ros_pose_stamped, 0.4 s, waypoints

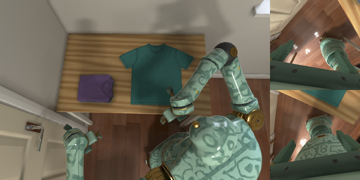R 285 19 1114, 0 0 -100, 0 -100 0, 110. L 396 419 1072, 0 0 -100, 0 -100 0, 110. Base. Camera 224 242 2015, 27 -15 -95, -55 -83 -3
right_pose: {position: {x: 0.2850, y: 0.0190, z: 1.1138}, orientation: {x: 1.000, y: 0.000, z: 0.000, w: 0.000}}
right_gripper: {position: 0.1100}
left_pose: {position: {x: 0.3956, y: 0.4188, z: 1.0722}, orientation: {x: -1.000, y: 0.000, z: 0.000, w: 0.000}}
left_gripper: {position: 0.1100}
base: {forward: 0.0000, left: 0.0000, turn_left: 0.000}

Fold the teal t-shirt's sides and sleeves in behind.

right_pose: {position: {x: 0.2982, y: -0.0070, z: 1.1112}, orientation: {x: 1.000, y: -0.016, z: 0.005, w: 0.004}}
right_gripper: {position: 0.1060}
left_pose: {position: {x: 0.4023, y: 0.3864, z: 1.0710}, orientation: {x: -1.000, y: 0.015, z: 0.001, w: -0.001}}
left_gripper: {position: 0.1060}
